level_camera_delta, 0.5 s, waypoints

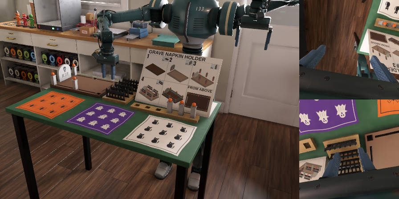R -207 490 1339, 0 100 1, -91 0 41, 44. L 446 261 1144, 0 100 0, -90 0 43, 110. Base. Camera 634, 1 42 91, 100 -2 0

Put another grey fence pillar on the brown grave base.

R676500413500499500500 L500500500 B500500500
